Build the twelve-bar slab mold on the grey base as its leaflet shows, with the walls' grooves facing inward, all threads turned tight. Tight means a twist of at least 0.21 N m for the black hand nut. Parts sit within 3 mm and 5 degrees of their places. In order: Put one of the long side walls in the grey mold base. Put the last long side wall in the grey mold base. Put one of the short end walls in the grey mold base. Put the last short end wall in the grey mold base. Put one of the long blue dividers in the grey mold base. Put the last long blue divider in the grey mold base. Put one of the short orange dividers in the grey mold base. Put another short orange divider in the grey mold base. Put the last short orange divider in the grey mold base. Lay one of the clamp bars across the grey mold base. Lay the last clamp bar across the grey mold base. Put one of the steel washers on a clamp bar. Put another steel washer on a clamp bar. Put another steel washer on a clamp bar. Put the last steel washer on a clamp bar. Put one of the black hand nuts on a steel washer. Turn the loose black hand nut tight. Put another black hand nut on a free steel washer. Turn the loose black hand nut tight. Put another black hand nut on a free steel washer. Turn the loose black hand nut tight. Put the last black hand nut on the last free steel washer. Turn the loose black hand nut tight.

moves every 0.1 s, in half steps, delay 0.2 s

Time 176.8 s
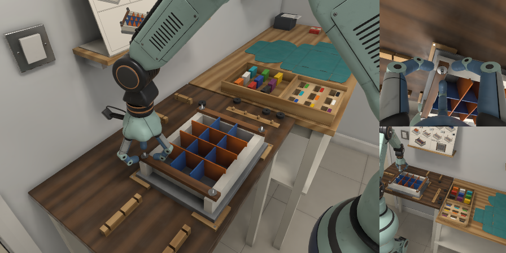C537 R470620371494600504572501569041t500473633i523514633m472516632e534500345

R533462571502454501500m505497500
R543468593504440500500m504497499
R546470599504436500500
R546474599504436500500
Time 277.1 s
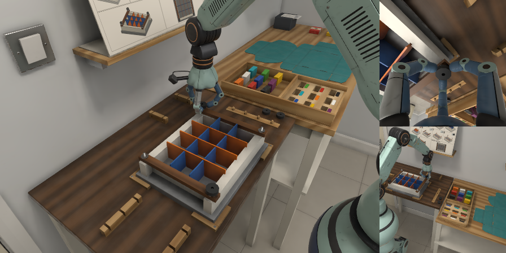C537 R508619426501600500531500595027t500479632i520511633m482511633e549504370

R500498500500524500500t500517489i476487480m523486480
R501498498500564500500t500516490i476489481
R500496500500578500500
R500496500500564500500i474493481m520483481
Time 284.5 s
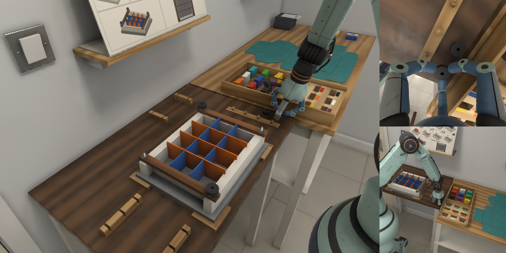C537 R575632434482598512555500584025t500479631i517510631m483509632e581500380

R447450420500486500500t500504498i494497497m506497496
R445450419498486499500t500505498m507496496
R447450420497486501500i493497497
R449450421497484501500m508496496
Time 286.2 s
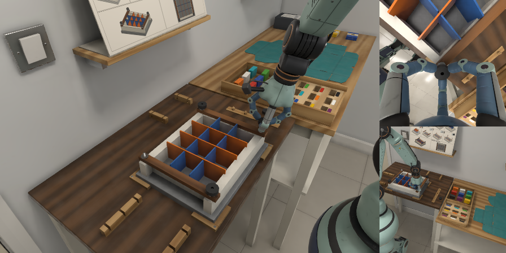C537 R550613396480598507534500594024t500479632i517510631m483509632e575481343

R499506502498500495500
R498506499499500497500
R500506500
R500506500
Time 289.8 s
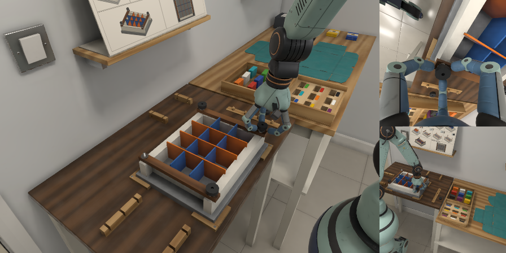C537 R550618397490599503416490554036t500474632i523513632m477513632e571483349

R500500500508396493500
R501500498506394492500
R500502500505394494500
R500502500505396494500
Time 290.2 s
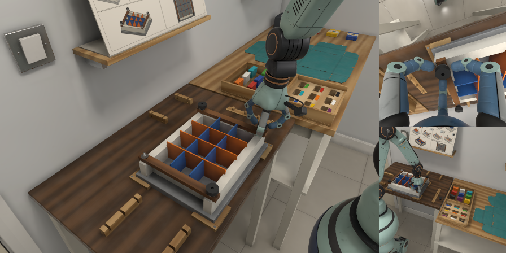C537 R550618396494600502403494476036t500474632i523513632m477513632e571483349

R500500500505394494500
R500498500503394495500
R500500500501394494500
R500500500501394494500
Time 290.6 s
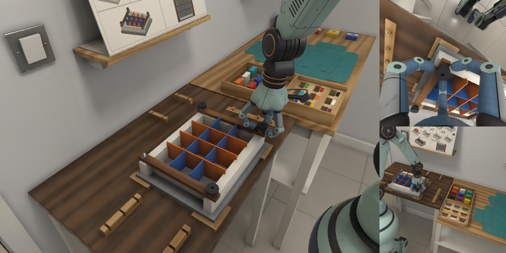C537 R550618396496600501450499414036t500474632i523513632m477513632e570484349

R500500500502420496500
R501500498501462498500
hold
R500500500500500500500
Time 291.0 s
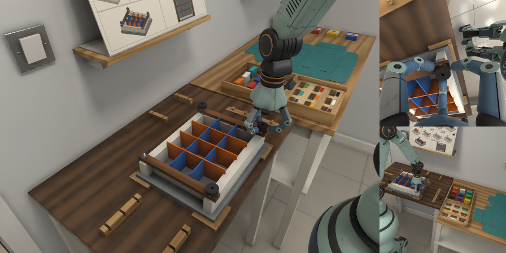C537 R550618396499600500514500401036t500474632i523513632m477513632e569484350

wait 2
Rt500505500i496498500m504497500
hold
Rt500505500i496498500
Rt500503500i496497500m504498500
Rt500498500i496497500m504498500
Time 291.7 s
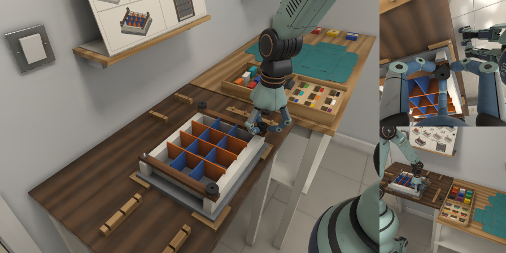C537 R550618396499600500515500401031t500477632i520512633m480512633e569484350

Ri496497500m500501500
Rt500503498i495497497m505497497
Rt500512493i486492489m515492489
Rt500515492i482490486m519489486
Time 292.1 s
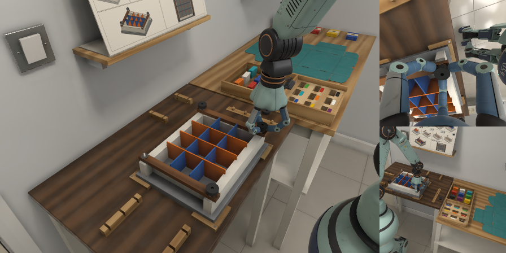C537 R550618396499600500515500401027t500477633i517510633m481511633e569484350

hold
R500498500500526500500t500512493i484490488m516489488
R500498500499574502500
R499498502499606502500
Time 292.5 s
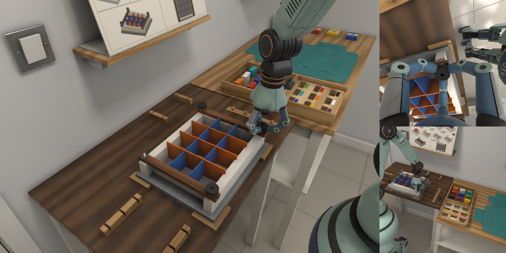C537 R550618396499600500512500401022t500480631i516509631m484511631e569484350

R499498502499614502500i483490487m517489487
R500498500499618502500t500514491i481489484m519487484
R500498500497616501500t500516490i479488482m521486482
R500498500497616501500t500517489i478487481m522485481
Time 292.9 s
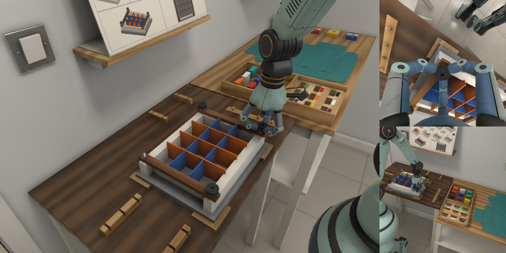C537 R550618396499600501438500421022t500480631i516509631m484511632e569484350

R502498501499618502500
R502498501499618502500
R502498501497618501500
R503498499497616501500
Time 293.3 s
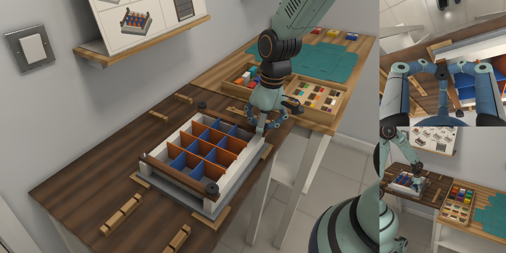C537 R550618396499600501400499498021t500481631i515510631m484511631e569484350

R501498498499616502500
R501498498499618502500
R501498498499618502500
R501498498499618502500
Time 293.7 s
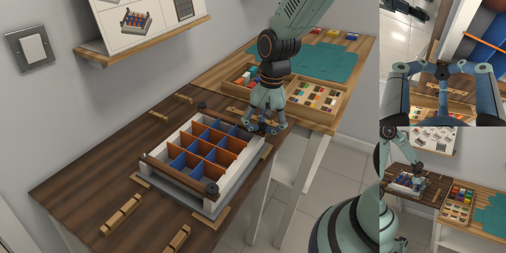C537 R550618396500600500435500576021t500481631i515509631m484511631e569484350

R501498498499616502500
R501498498499618502500
R501498498499616502500
R501498498499616502500
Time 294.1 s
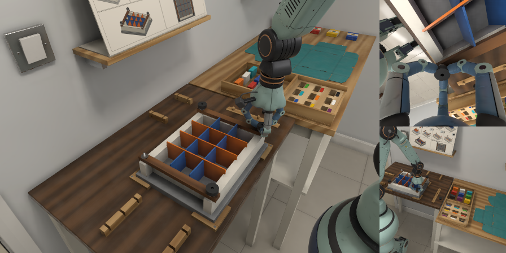C537 R550618397500600500519500598021t500481631i515510631m485511631e569484350

R499498497499618502500
R499498497500618500500
R499498497500618500500
R499498497499616502500
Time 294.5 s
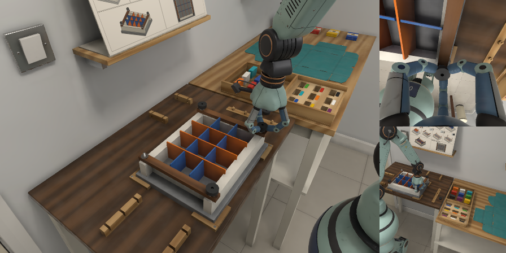C537 R550618397499600500588501547021t500481631i515510631m485511631e569484350

R499498497499616502500
R498498499500616500500
R498498499500618500500
R498498499499590502500
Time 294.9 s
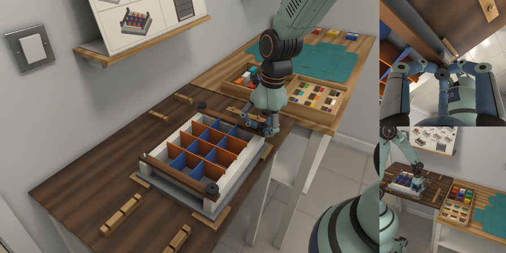C537 R551618396499600500592501461021t500481631i515509631m485511631e569484350

R498498499500544500500
hold
Rt500515489i480487484m519486483
Rt500516489i480487483
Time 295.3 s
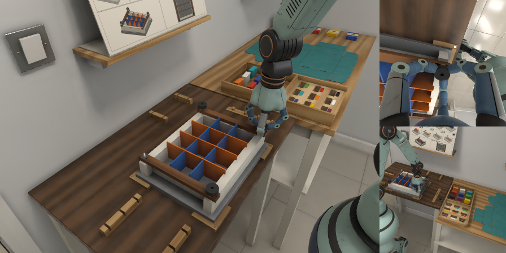C537 R551618396499600500560501420021t500480631i515509631m485510631e569484350

Rt500509495i489493493m511492493
Rt500501500i499500500m501500500
Rt500498500i501501500m499501500
Rt500496500i503502500m497502500
Rt500493500i505503499m494502499
Ri506503499m493502500
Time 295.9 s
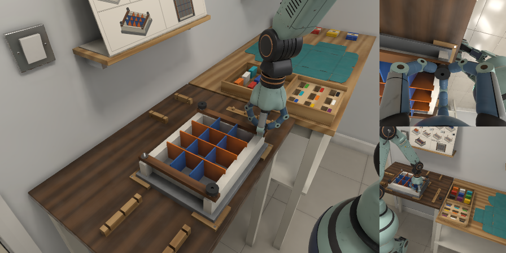C537 R550618396499600501560501420026t500478632i518510633m483512632e569484350

Rt500497500i505502500m495501500
Ri502501501
R500500500500474500500
R500500500500426500500
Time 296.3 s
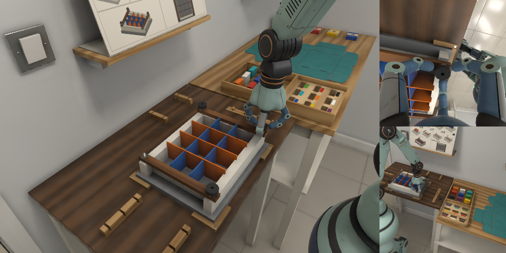C537 R550618396499600501560501420038t500473632i523513632m477514632e569484350

R500500500501394498500t500501501
R500500500501384498500
R500500500501384498500
R502500501501382498500
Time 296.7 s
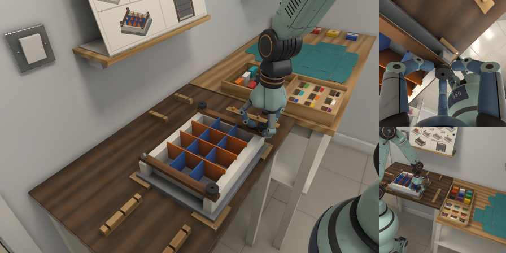C537 R550618396500600500594501467038t500473632i523513633m477513632e569484350

R500500500500384500500
R500500500500382500500
R500500500501382498500
R500500500501384498500
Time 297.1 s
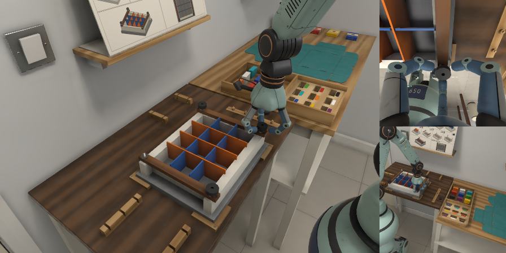C537 R550618396499600500585500553037t500474633i523513633m477513632e569484350

R500500500499384497500
R500500500499382497500
R500500500500384500500
R500500500500382500500
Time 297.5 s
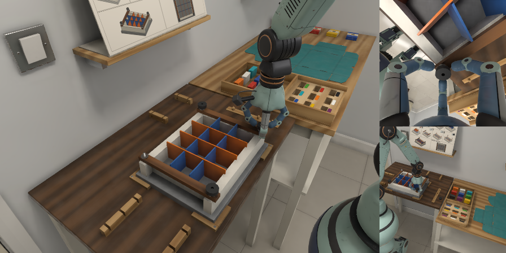C537 R550618396500600500513500599037t500474633i523513633m477513632e569484350

R500500500501384498500
R500500500499384497500
R500500500499384497500
R500500500500382500500
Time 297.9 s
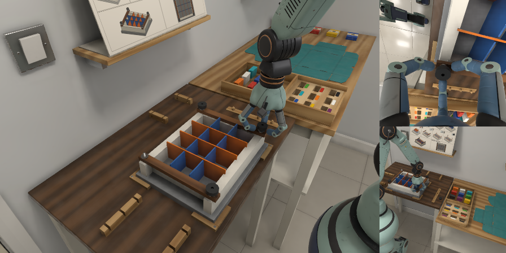C537 R550618396500600500431500572037t500474633i523513633m477513632e569484350

R500500500500382500500
R500500500499384497500
R500500500499384497500
R500500500500382500500
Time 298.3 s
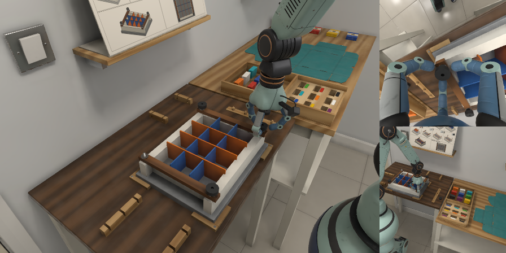C537 R550618396501600500400501492037t500474633i523513633m477513632e569484350

R500500500500382500500
R500500500499384497500
R500500500499384497500
R500500500500384500500
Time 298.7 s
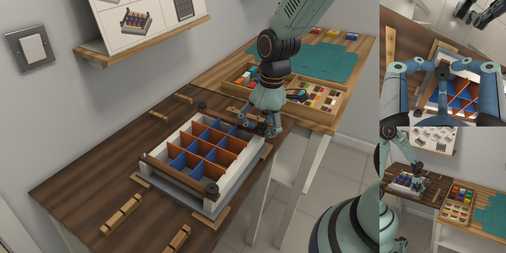C537 R550618396501600500444500417037t500474633i523513633m477513632e569484350

R500500500500410500500
R502500501500458500500
hold
R500500500
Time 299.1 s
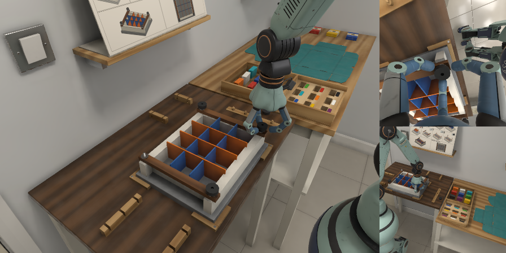C537 R550618396501600500513500401037t500474633i523513633m477513632e569484350

hold
Rt500505500i496497500m504498501
hold
Ri495497500
Rt500503500i495498500m505497500
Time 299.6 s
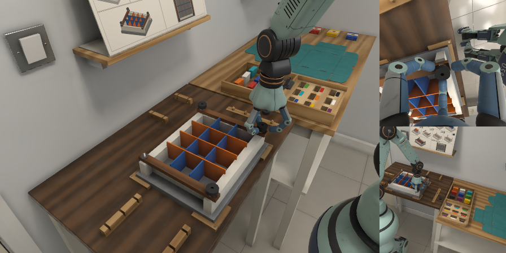C537 R550618396501600500515500401034t500476633i522512633m478513633e569484350

Rt500498500i495498500m505497500
Ri500500499
Rt500503498i495497497m504497497
Rt500511494i486492490m513492490
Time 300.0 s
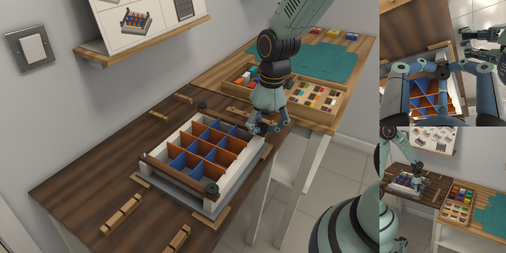C537 R551618396501600500515500401027t500477633i518510633m482510634e569484350

Rt500512493i484491489m515491488
Rt500512492i482490487m517491487
R500498500500526500500t500512493i482490487m518490487
R500498500500574500500
R500498500500606500500i482491487m517490487
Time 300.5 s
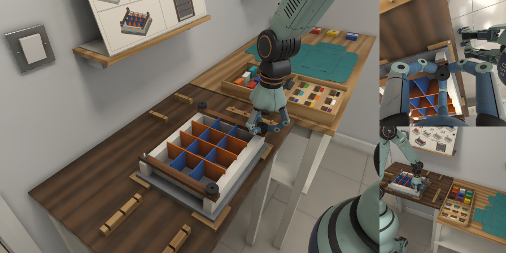C537 R551618396501600500515500401023t500480632i517509632m484509632e569484350

R500498500502614501500t500514491i480490484m519488484
R500498500502616501500t500515490i477489482m521487482
R500498500500618500500t500517488i476488479m523486479
R500498500500616500500i476489480
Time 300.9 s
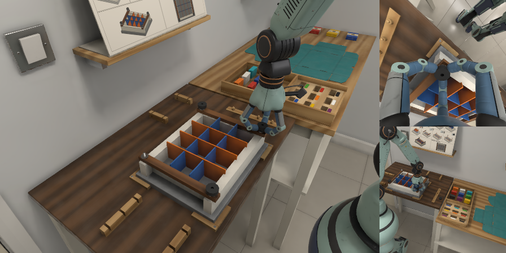C537 R550618396501600500448501414022t500480632i517508632m484510632e569484350

R500498500502616501500
R502498501502618501500
R502498501502618501500
R502498501501618503500
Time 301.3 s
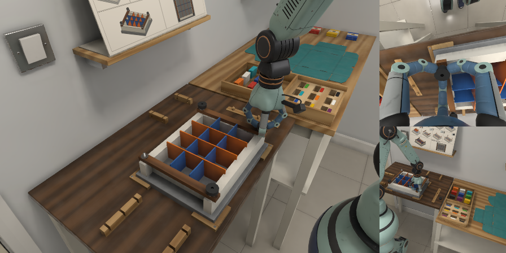C537 R550619396502600500401502487022t500481631i516508631m484510632e569484350

R502496501501616503500
R502498501500618500500
R503498499500618500500
R503496499502618501500
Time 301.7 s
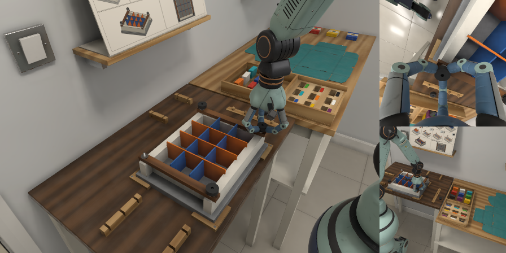C537 R550619396501600500427501568021t500481631i516509631m484510632e569484350

R503498499502620501500
R503498499502618501500
R503496499502616501500t500516490i475489480
R501498498501616503500
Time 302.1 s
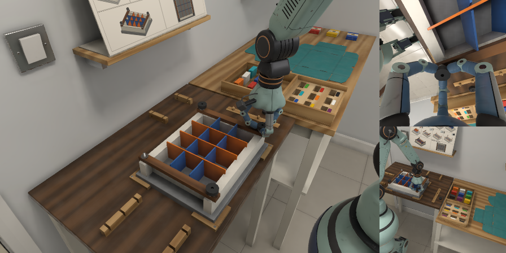C537 R550619396502600500508500600021t500481631i516508631m484510632e569485351

R502498496501618503500
R502496496500618500500
R502498496500618500500
R502498496502616501500
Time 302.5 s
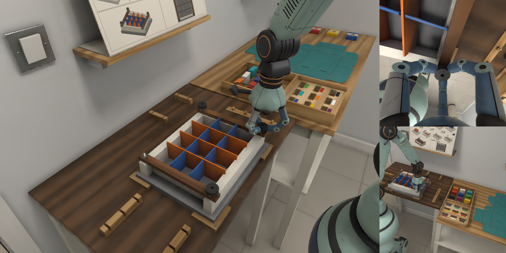C537 R550619397501600500582500557021t500481631i516509632m484510632e569484351

R502498496502616501500
R499498497500618500500
R499498497500618500500t500516489i475490479m524486480
R499498497501590498500
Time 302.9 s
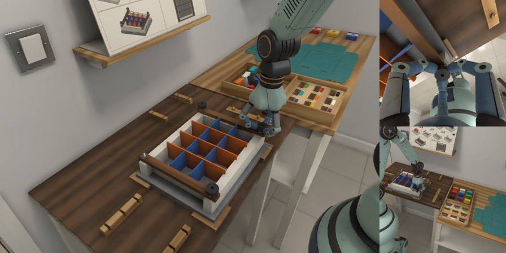C537 R551619397501600500596499472021t500481631i516509632m484510632e569484351

R499498497501544498500
hold
hold
Rt500512492i480491485m519489486
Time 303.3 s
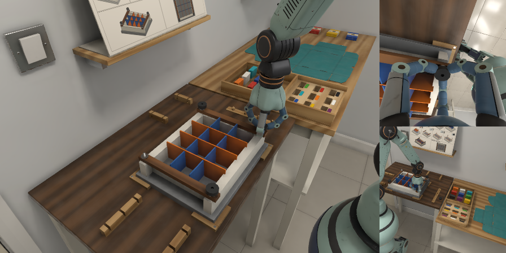C537 R551619396501600500560499420021t500481631i516509632m484510632e569485351

Rt500504498i492497496m507496496
Rt500499500i501500500m499500500
Rt500497500i502501500m498501500
Rt500495500i503502500m496502500
Rt500494501i505504500m495503500
Rt500494500i506504499
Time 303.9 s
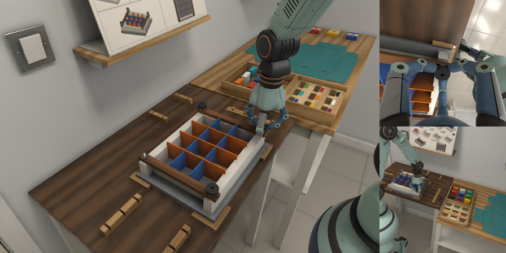C537 R551618396501600500560499420026t500479632i518510633m482510633e569484350

Rt500498500i504503500
Ri501501500
hold
R500500500500492500500i499499500
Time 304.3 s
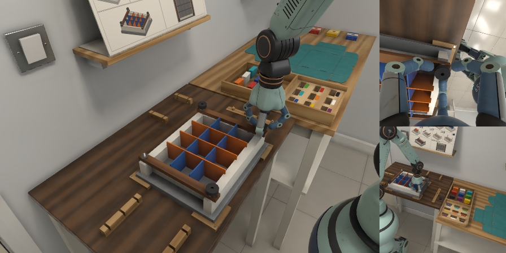C537 R550618396501600500560499420038t500472632i523514632m477513633e569484350

R500500500500452500500
R500500500500408500500
R500500500498388499500
R500500500498384499500
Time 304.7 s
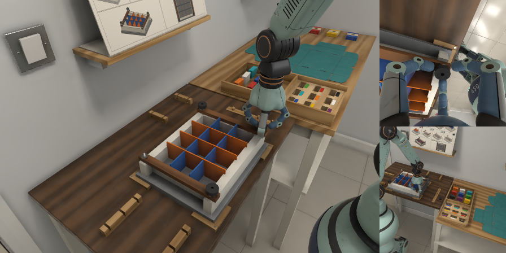C537 R550618396501600500572499431037t500473632i523513632m477513633e569484350

R500500500498382499500
R500498500498384499500
R500500500497382501500
R500500500499382502500
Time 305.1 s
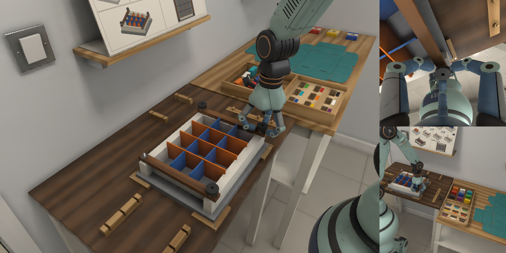C537 R550618396502600500599498510037t500473632i523513632m477513633e569484350

R500500500500382500500
R500500500498382499500
R500500500498384499500
R500500500498384499500
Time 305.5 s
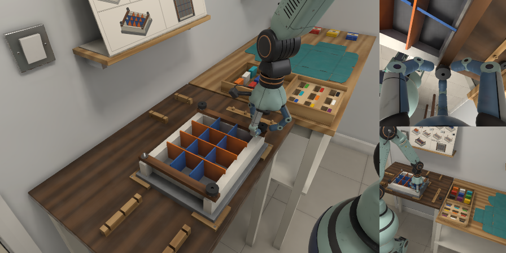C537 R550618396501600500554499584037t500473632i523513632m477513633e569484350

R500500500500382500500
R500500500500384500500
R500500500498384499500
R500500500498382499500
